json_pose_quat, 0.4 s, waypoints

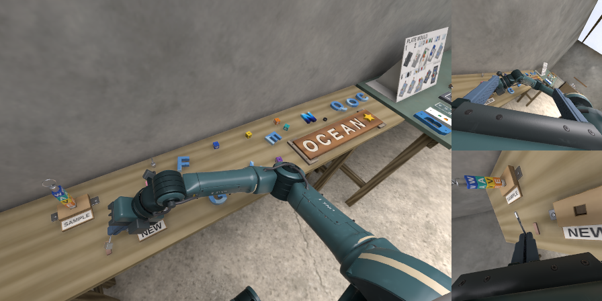R 504 92 77, 27 66 -70, -18 -69 -71, 2. L 352 203 339, 37 -93 -7, -85 -37 38, 110. Base. Camera 218 28 632, 46 -44 -77, -61 -79 9
{"right": {"position": [0.504, 0.092, 0.077], "rotation": [0.373, -0.913, 0.136, -0.093], "gripper": 0.002}, "left": {"position": [0.352, 0.203, 0.339], "rotation": [0.485, 0.673, -0.284, 0.480], "gripper": 0.110}, "base": [0.000, 0.000, 0.000]}

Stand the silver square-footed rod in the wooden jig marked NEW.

{"right": {"position": [0.501, 0.059, 0.086], "rotation": [0.380, -0.904, -0.076, -0.181], "gripper": 0.000}}
